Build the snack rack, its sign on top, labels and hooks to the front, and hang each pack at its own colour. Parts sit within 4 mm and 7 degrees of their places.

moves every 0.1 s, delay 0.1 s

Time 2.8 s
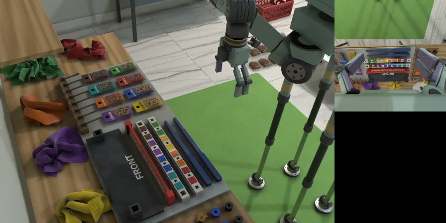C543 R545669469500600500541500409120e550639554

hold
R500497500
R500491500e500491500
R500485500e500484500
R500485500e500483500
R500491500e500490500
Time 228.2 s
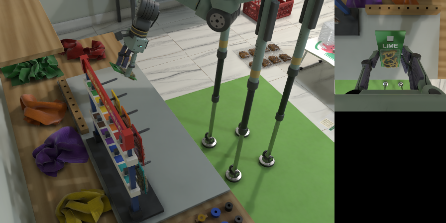C543 R457698529459589481457500590057e478648631

R510478454491499517500e490497461
R510479455492500516500e490500457
R510479456492500516500e493500455
R509479455492500517500e497495455
R509478455492500517500e497501453
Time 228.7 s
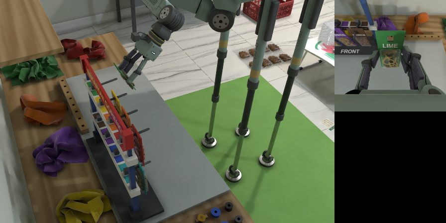C543 R462685503435569468456500590057e472647608

R510478455491500517500e500502452
R509481457492500516500
R508482460493499515500
R505485466494499512500
R499491477496500508500
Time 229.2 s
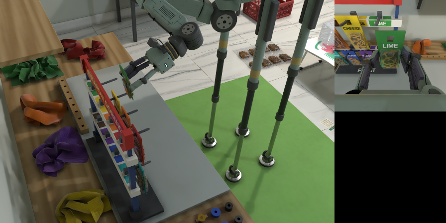C543 R467674479418541460457500590057e474645583

R494497488498500504500
R493499494
R494501497
hold
hold
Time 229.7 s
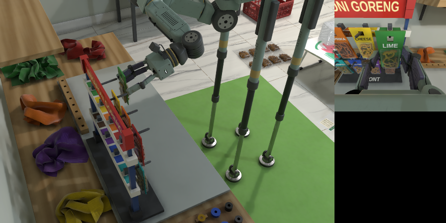C543 R465672472415532459456500590057e475645577

hold
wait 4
R498501499
R495502497
R489503493
R483503491
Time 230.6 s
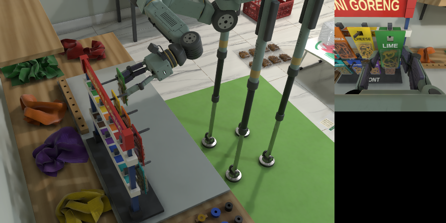C543 R464672471415533459456500590057e475645577

R482503491
R484503492
R488503494
R492503496
R495502498
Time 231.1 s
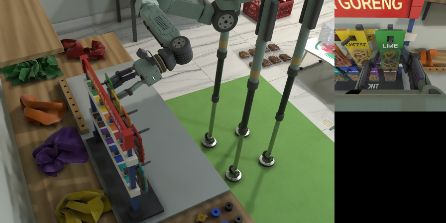C543 R455674467415533459457500590057e474648576

R497501499500500500510
R498500500500500500509
R500500500
hold
hold
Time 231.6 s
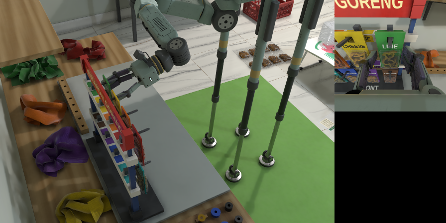C543 R454675466415533459456500590066e474648576

hold
hold
hold
R502499501
R506498503
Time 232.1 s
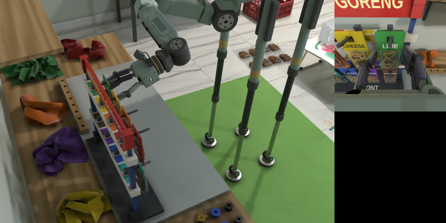C543 R454675466415533459456500590066e474648576

R511496505
R517494508500500500540
R521493511500500500540
R525493512500500500540
R528494513500500500539e504489500
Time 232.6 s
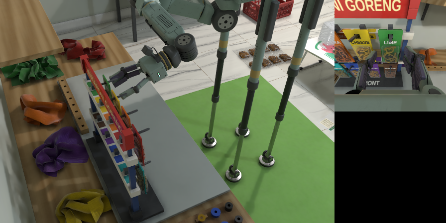C543 R461672470415532458456500590071e475646577

R530495514
R529495515
R528495514
R521496510
R513497506
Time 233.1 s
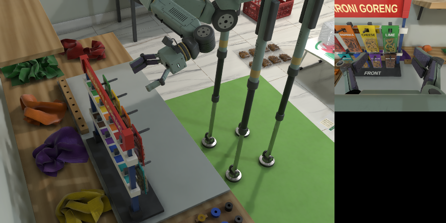C543 R477669478415532458456500590110e477642577

R506500502
R502500500
R500500500
hold
hold
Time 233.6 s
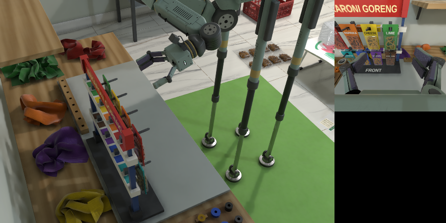C543 R480669479415532458456500590110e477641576

hold
hold
hold
hold
hold
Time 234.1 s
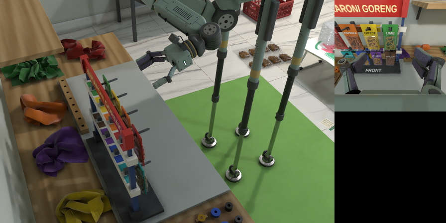C543 R480669479415532458456500590110e477641576

done
